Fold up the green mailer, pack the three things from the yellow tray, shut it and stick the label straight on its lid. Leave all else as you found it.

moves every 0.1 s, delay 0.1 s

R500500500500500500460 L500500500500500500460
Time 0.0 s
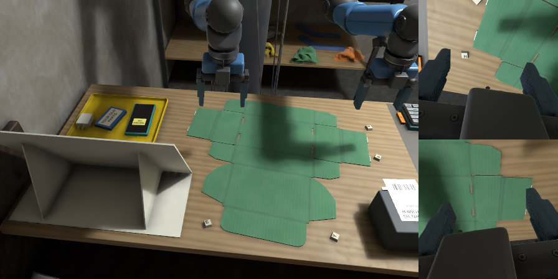C544 R508630415500600500400500505094e494595490 L611636419500600500400500505094e599600495

R499506500499501499460 L496503496499501501460
R497516499497503498460 L489509490498502502460
R494528499496506497460 L481516482498504503500
R492539499495508497460 L475522475497505504500
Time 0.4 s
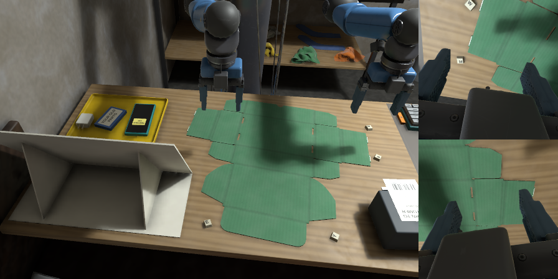C544 R507637415503600496400503509063e492597493 L607641415497600498400497508080e598599493

R492544498493508496471 L471526471496506504460
R492544498493508496500 L470527470495506504468
R493537498494507496500 L471526471495506505500
R495528499495506497500 L472525472496506505500
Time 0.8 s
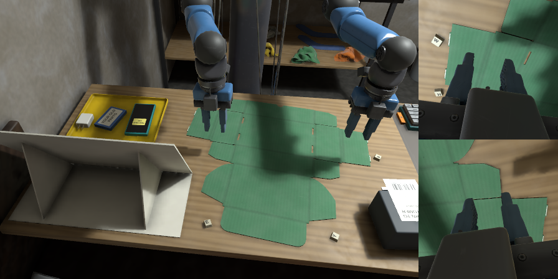C544 R503655413507599487403510520034e489600501 L594652402491599493402492517034e595596486

R497517500497504498500 L476521476496505504500
R499507500 L482516482496503503500
R500500499499500500500 L489509489498502502500
R500499500 L495503496499501501500
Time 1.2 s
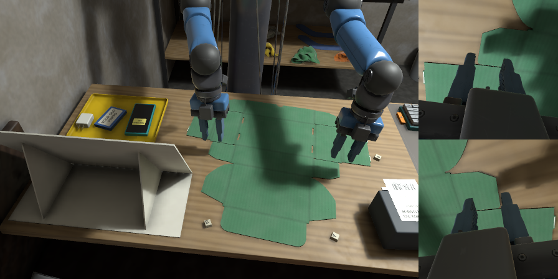C544 R503660413509598484404512523034e489601502 L586660394486598490403488523034e594592479

L499500499
hold
hold
R500506500 L501506500
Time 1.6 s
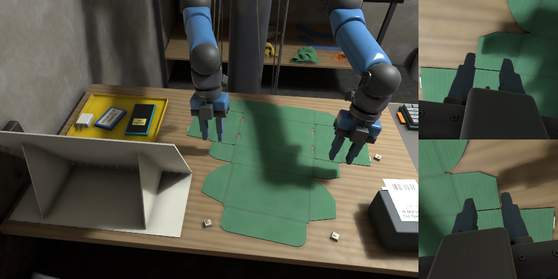C544 R503660413509598484404512523034e489601502 L586660393485598489403488523034e594592479

R501517500 L501517499
R501521500 L500522499
R501519499 L500519500
R501514499 L499514501
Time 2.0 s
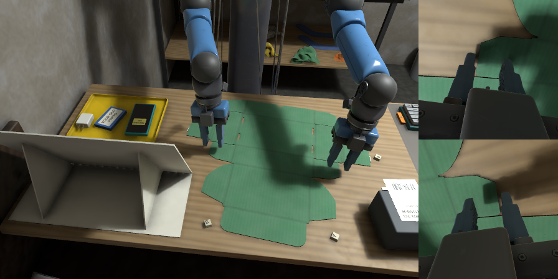C544 R503668413509598484404512523034e489601502 L586668393485598489403488523034e594590477

R501510500 L499509500
R502505501 L498505501
R504502500 L496502502
R506502499 L494501502
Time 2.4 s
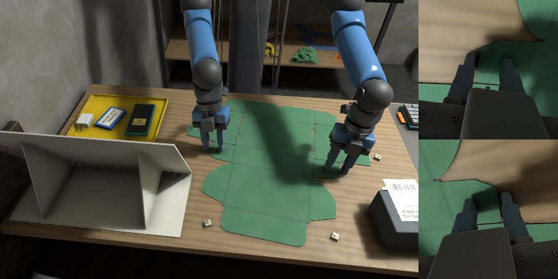C544 R503670413508598483403512523035e489601501 L585670393486598489403488523034e593589476

R507501499 L494501502
R506498499 L496498501
R505494499 L496494501
R505489499 L495489501
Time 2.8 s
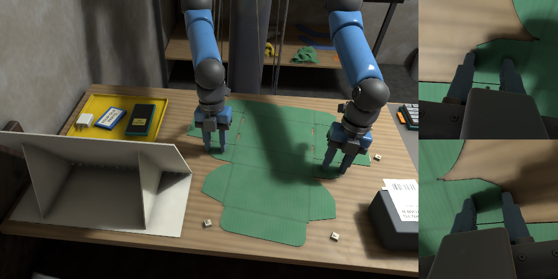C544 R505669413507598484403511523036e490601501 L584669393486598489403489523036e593591477

R506485499 L494486503
R507484498 L492485503
R509484497 L490486503501500502500
R512484497 L488486503
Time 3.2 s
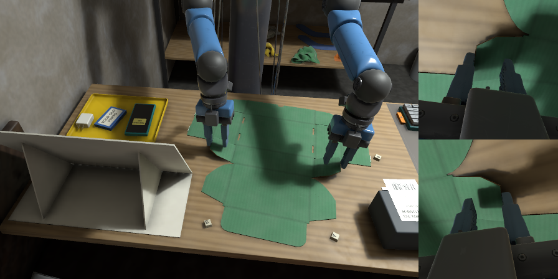C544 R506664412507598484403511523035e490600501 L583663394487598489403490523036e592592479

R514485496 L485487504
R509489497499500497500 L490490503501500504500
R500493499498500494500 L499494501501500506500
R489502502498500491500 L510503498502500509500
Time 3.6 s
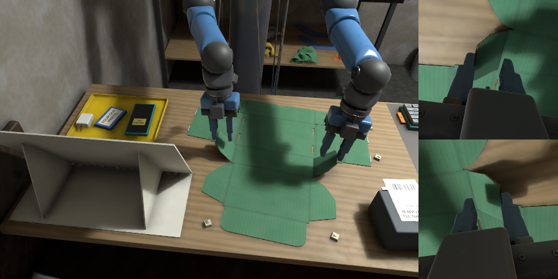C544 R509658412511598483404515523034e490600501 L580658395483598490404485523034e592592480

R481513504497500488500 L519514495503500512500
R484521505497500487500 L516521496503500513500
R493522503497501488500 L506522498503500512500
R502517500497501491500 L498516500502500509500
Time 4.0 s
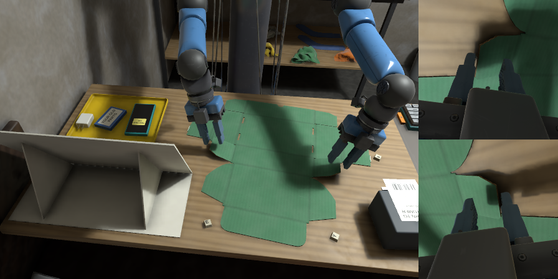C544 R503665413528594479408533522034e486602505 L585666393465594494408467522034e599587472

R507509498498500495500 L494508502501500505500
R509502498 L492502503501500502500
R508497498 L492497503
R507492499 L493492503
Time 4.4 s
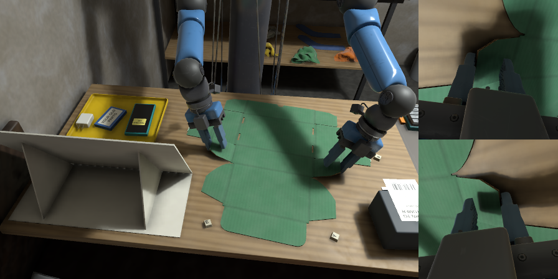C544 R506668412532592478410537522034e486602505 L583668394461592495410462522034e599585471

R507488499 L493490503
R508487498500500499500 L492488502
R510486497 L490485502
R513485496 L487485504
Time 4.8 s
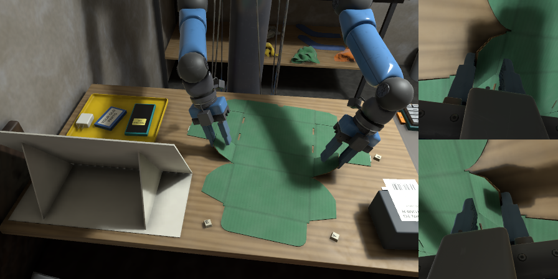C544 R510662411533592478410538522034e487602504 L579662395461592495410463522034e597589475

R515487496 L484487504
R518489496 L481490505
R521492496 L480492506
R521496495 L479496506
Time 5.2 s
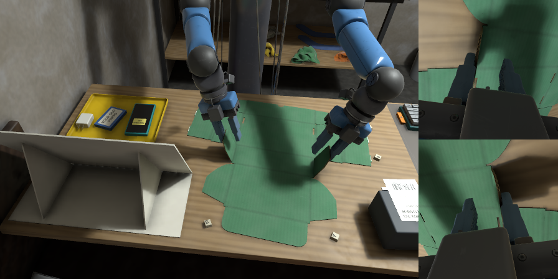C544 R517657410533592478410537522034e489601502 L571657397461592495410463522034e594591478

R522500494 L478501505
R521504494 L479505505
R520509496 L480508505
R517512496 L482511505
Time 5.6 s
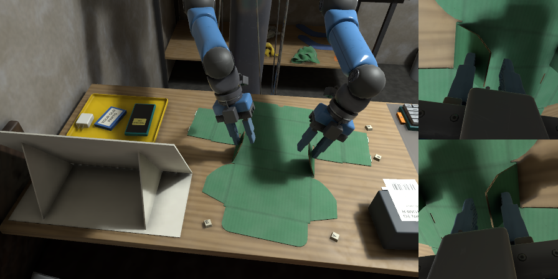C544 R527659407533592478410537522034e492599499 L562659399461592495410463522034e590592480

R514514497 L485514504
R511514497 L489515503500500501500
R508513498499500499500 L493513502500500502500
R505510499499500498500 L495510501
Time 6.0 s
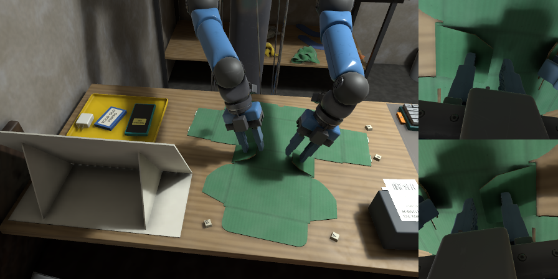C544 R532665406533592477410538522034e494598496 L557665400460591496410461522034e588592480

R503507500 L497506501
R500497500501500501500 L500497500500500499500
R498486501501500504500 L502486500499500496500
R492475502502500509500 L507475498497500491500
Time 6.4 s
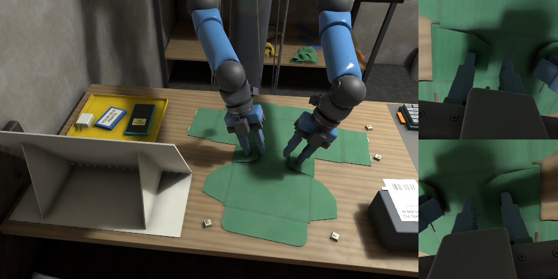C544 R532665406533592478410537522034e494598496 L557665400461592495410463522034e588592480

R486468504504500514500 L514469497496500486500
R482470505504500515500 L518471496497500486500
R481479506503500512500 L519479497498500489500
R480485514503500508500 L525485503499500491500
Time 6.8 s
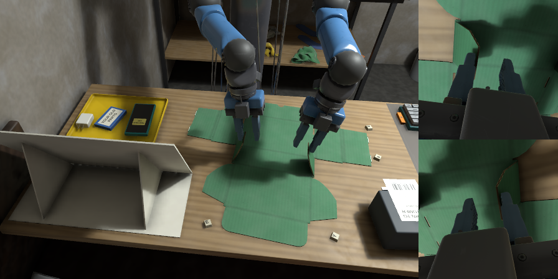C544 R525652408513598482404517523034e496598495 L564652399480597490404483523034e587594483

R479487527503500507500 L532488514499500492500
R482491540503499505500 L534491527500500495500
R489495549503499502500 L533495538502500498500
R493499553503500499500 L530499542503500499500
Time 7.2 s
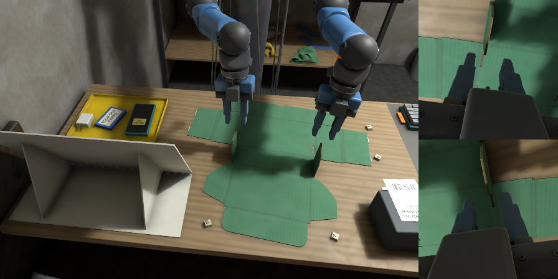C544 R517648424506599487403509523034e493603508 L578648409488599491403490523034e591600494

R495502552503500499500 L529502543503500499500
R495507551504500499500 L528506542504501500500
R496511548504500498500 L526511540505501500500
R498517546504499498500 L523517539505500500500
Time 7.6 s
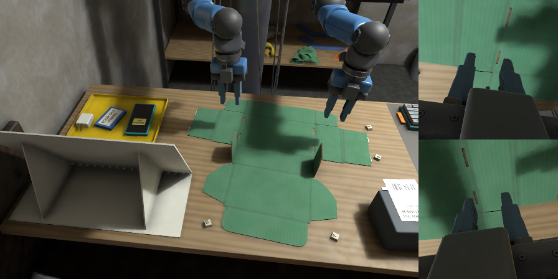C544 R515651446509599491403511524034e488607527 L590651428488599496403489523034e594605509

R500522543504499498500 L521522538504500500500
R501521537504500498500 L517521532504501500500
R501517527503500498500 L512517524504501500500
R500511516 L507511514
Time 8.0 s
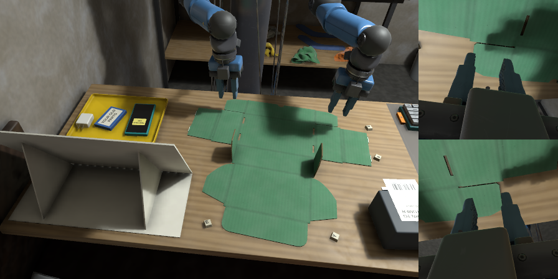C544 R515659462511599496404512523034e484607540 L598659442487599502404487523034e594607519

L503505505
hold
hold
R500502500 L500501500
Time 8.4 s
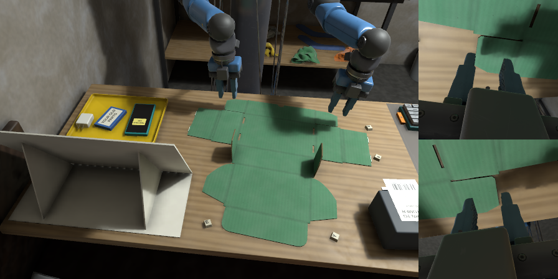C544 R515660463512599497404512523034e483607541 L598660443487599503404487523034e594607521

R501511501 L500510501500500499500
R503519501501500500500 L501520501
R502521500 L501521500
R502518499 L500517500
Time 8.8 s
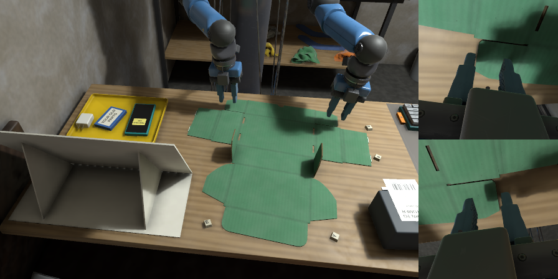C544 R516667463512599498404512523034e483607540 L599667443488599503404488523034e594607521

R501513500 L499513500
R501508500 L498508501
R503503500 L497503501
R505502499 L495502501
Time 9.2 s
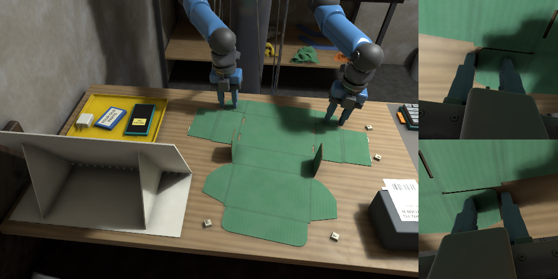C544 R516671463511599497404512524034e483607540 L598671443489599503403488523034e594607521

R506502499 L494502502
R506501499 L494501502
R506497499 L495497501
R506492499 L496492501
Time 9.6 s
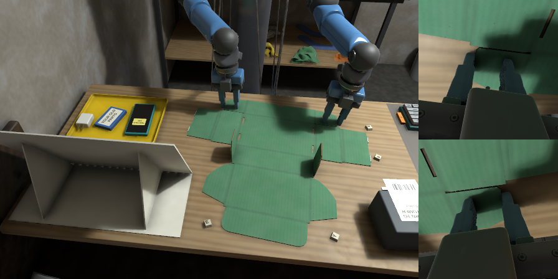C544 R517670463510599498403510524036e484607539 L597670444490599502403490523036e594607522

R506487498 L495487502
R506485498 L493486503
R509484497 L491486503
R511484497 L489485503
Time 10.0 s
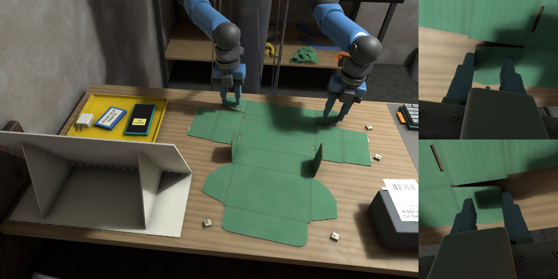C544 R519665463510599498403510524036e484607538 L596664444490599502403490523036e594607522

R513484496 L486486504
R514486496 L486488504
R507490497499499495500 L494491502502500505500
R497496500498499492500 L504497500502500508500
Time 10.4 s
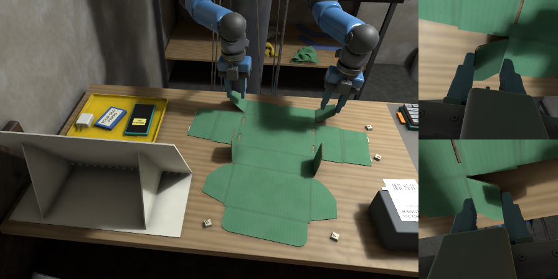C544 R522658462512599498404512523034e484607537 L592658445488599503403488523034e593607522

R487507503497500489500 L513507496503500511500
R482517505496500487500 L518517495503500513500
R487522504496500488500 L512521497503500513500
R497521501497500489500 L502520500503500511500
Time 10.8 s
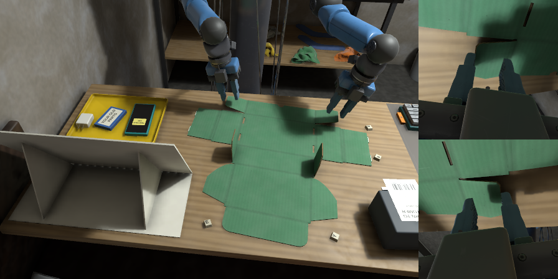C544 R516665463529595493407530522034e483607546 L598664444470595507407470522034e596606517

R505514499498500493500 L495514501502500507500
R508506498499500496500 L492507502
R509499498 L492500502500500501500
R507495498 L493495502
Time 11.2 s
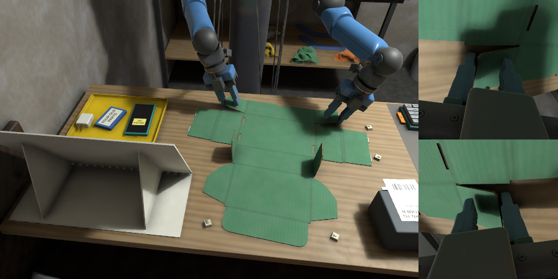C544 R519668463537593492410537521034e483607546 L595668444464593509410463522034e597606516

R506491499 L493491502
R507488499 L493488502
R509486498 L492486502
R511485497 L489486503
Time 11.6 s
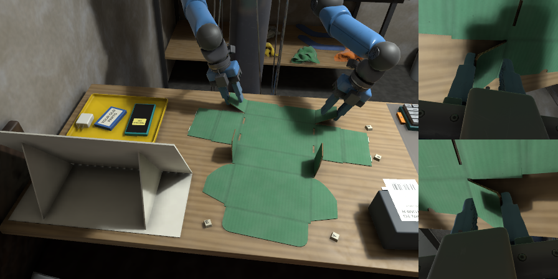C544 R522664462536593492410537521034e483607545 L593664445464593509410463522034e596606517

R514486496 L486486504
R517488496 L483488505
R519491495 L481491505
R520494495 L479494505
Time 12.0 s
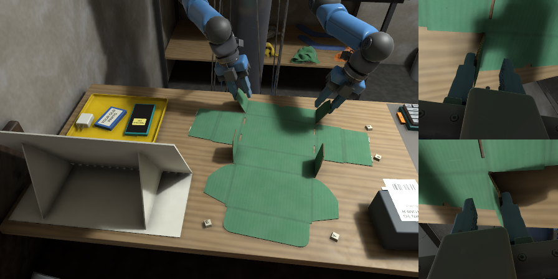C544 R529658460536593492410537521034e483607541 L585658447464593509410463522034e594607521

R521498495 L478498505
R522502494 L478502505
R521506495 L480506505
R519509495 L481509505
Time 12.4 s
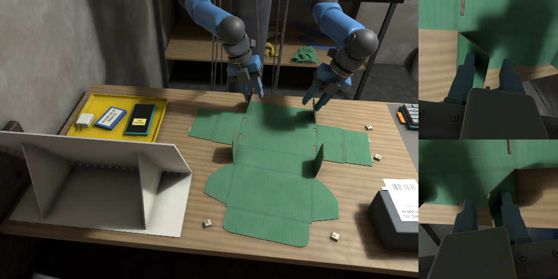C544 R537658458536593492410537521034e484607537 L577658449464593509410463522034e593607523

R516512496 L484512505
R513514496 L487514504
R510514498500500499500 L490514503500500501500
R507513499499500498500 L493513502500500502500
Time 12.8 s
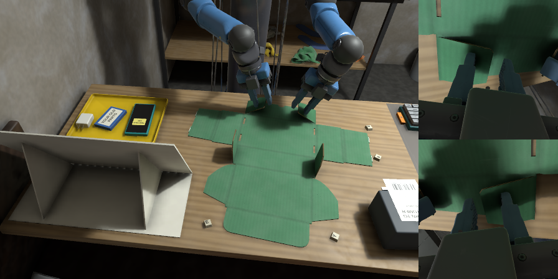C544 R545665456537593492410538521034e486607532 L570665450464593509410463522034e593607525

R503509499 L496509501
R501503500500500500500
R499492500501500503500 L501493499500500497500
R496482501502500506500 L504482499499500494500
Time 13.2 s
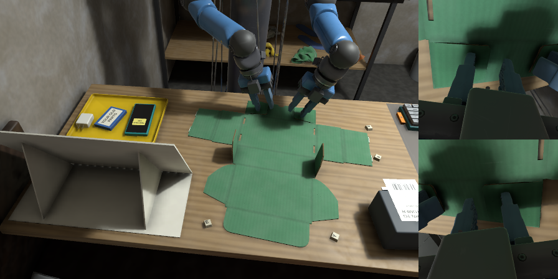C544 R545666456536593492409537521034e487607532 L569666451464593509409463522034e593607525

R490472502503500511500 L510472497497500489500
R484468504504500515500 L516468496496500485500
R482474505503500513500 L518474496497500487500
R481482505502500510500 L519482496498500491500
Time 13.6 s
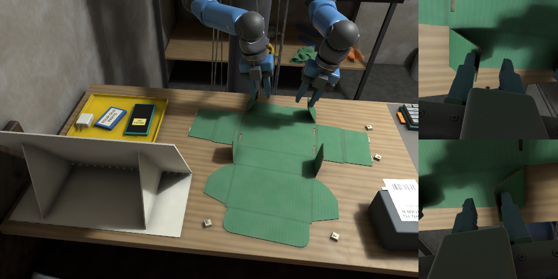C544 R539654458519598496405519523034e489607529 L575654449482598504404482523034e593607525

R481486505502500508500 L519486495498500492500
R482487504502500507500 L517487495498500492500
R489492503502500505500 L511492497
hold
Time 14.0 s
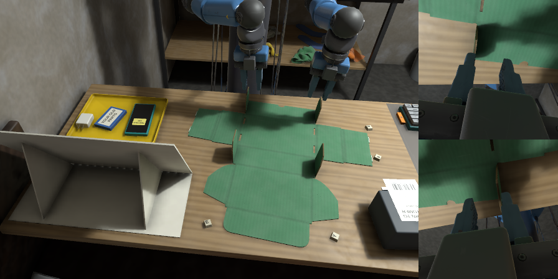C544 R532649459509600498403509523034e489607529 L582648447492600502403492523034e593607524

R500500500
hold
hold
R488500497500500500540 L509500491500500499540
R474500492500500501540 L519501481500500499540
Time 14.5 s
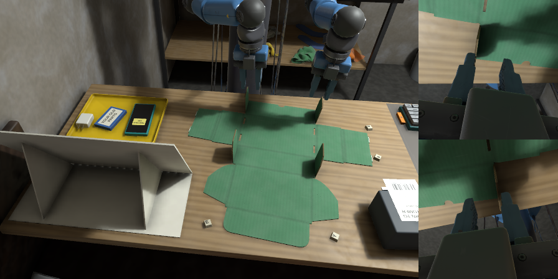C544 R532649459508600498403508523034e488607529 L583649447492600502403492523034e593607523

R460501487500500502540 L530501471500500499540
R451504484500500502540 L537503464500500498540
R450511482500500502540 L537509461500500498537
R455518480500500502540 L533517462
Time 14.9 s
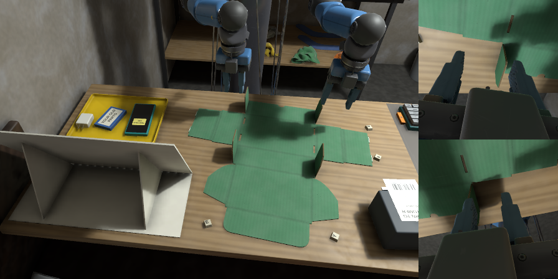C544 R513650453506600499403507523034e487607529 L596650434494600502403494523075e595605509

R463526479500500501540 L525526465499500499500
R471532479500500501540 L517532470
R480529483500500501529 L510529477
R487523488 L506523484
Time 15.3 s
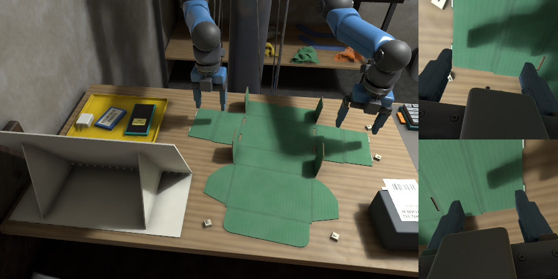C544 R500660445505600499403505523074e486607525 L606660421495600502403494523090e597602499

R495519493499500499500 L502519492500500501500
R500516498499500498500 L499516498500500502500
R502511500 L498512501
R502507500 L497507502
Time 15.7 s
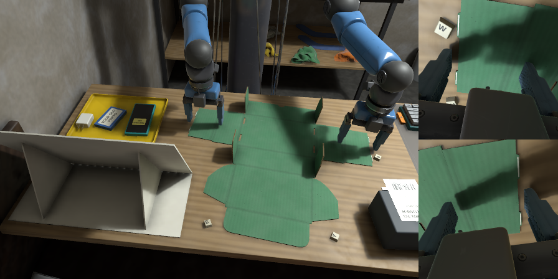C544 R497670442507600499403507523090e486606522 L607670416493600502403493523090e599599493

R504504499499500500500 L495503502
R507502499 L493502502
R507501499 L493501501
R505500498500500499500 L496500501
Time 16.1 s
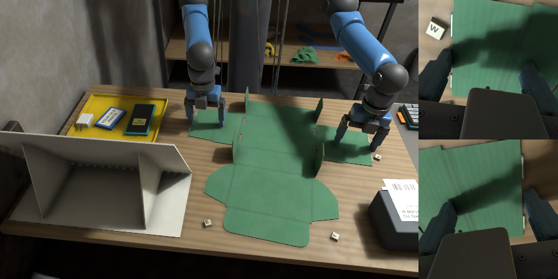C544 R498671442506600498403506523091e487606522 L605671417494600501403494523092e598600494

R504499499500500500500 L497499501500500499500
R504498499500500501500 L497498501500500498500
R503496499501500503500 L497496502499500496500
R503494499501500506500 L496495502499500494500
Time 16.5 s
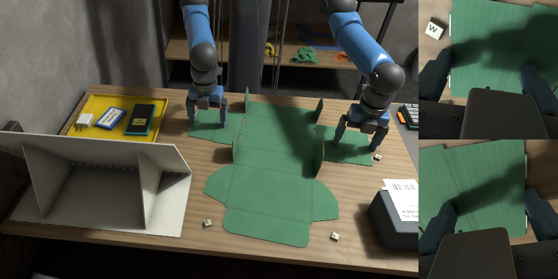C544 R498670441502600499403502523091e487606521 L606670416498600501403498523092e597600495

R504492499502500509500 L495494502498500491500
R506491498503500511500 L495493502497500489500
R507491498503500512500 L493492502497501488500
R509490498503500512500 L491491502498501488500
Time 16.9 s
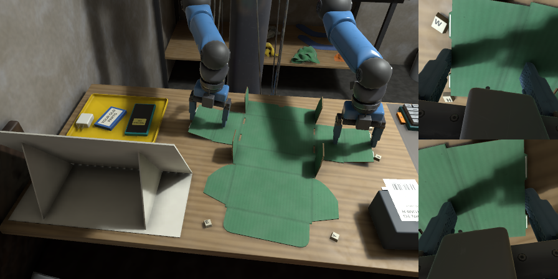C544 R499668441489599503403488523091e489606518 L605668417512599497403512522092e594601498

R510490497503500510500 L489490503498500490500
R512489496502500507500 L488490503498500493500
R514489496501499504500 L487491504499500496500
R513490496500499500500 L487491504500500500500
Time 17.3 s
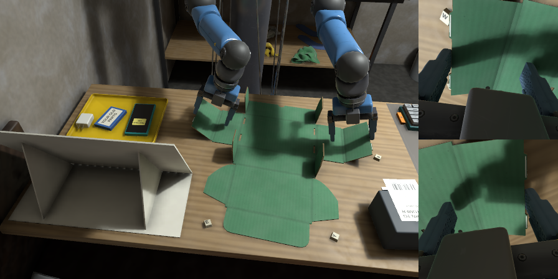C544 R502662441471595507407470522091e494604511 L601662418529595493407530522092e590603501

R505489498498500494500 L495490502502500506500
R497488500497500490500 L503490499503501510500
R495492502498500492500 L505492498502500508500
hold
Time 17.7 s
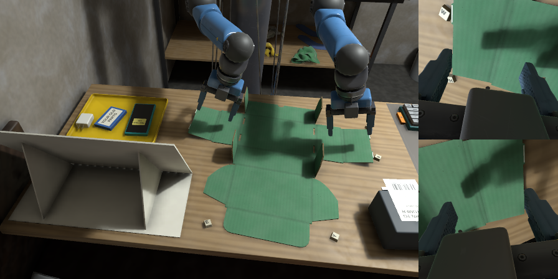C544 R503658440477597505406476523090e492604513 L600658418523597495406524523090e591603501

R500499500
L500499500
hold
hold
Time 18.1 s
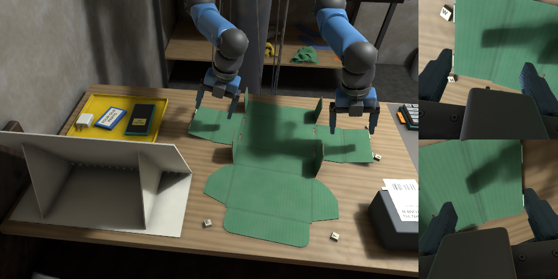C544 R503657440480598505405479523090e492605514 L601657418520598496405521522090e592602500

R494504502497500497460 L506504498498500504460
R487509503494499494500 L513509497497500509500
R481513505491499491500 L518512496496501512500
R479515505490499489500 L520513494496501514500
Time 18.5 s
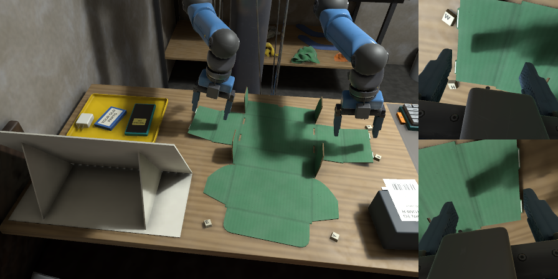C544 R499660441486599499404487523080e490606518 L604660417512599493403513522085e594603501

R480514505491499490500 L519512495496500513500
R484511503492500492500 L515510495496500510500
R493511502 L507512497498500506500
R500511500 L499512500
